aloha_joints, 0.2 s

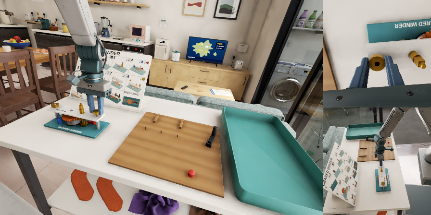R joints 9 29 26 117 -20 38 -161, 489 96 95, 0 0 -100, -20 98 0, 27. Torso joints 525. Camera 100 -329 406, 82 33 -46, 42 -90 10
[0.160, 0.503, 0.460, 2.047, -0.345, 0.669, -2.818, 0.24, 0.525]

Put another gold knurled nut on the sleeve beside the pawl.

[0.155, 0.513, 0.454, 2.050, -0.352, 0.656, -2.811, 0.14, 0.525]
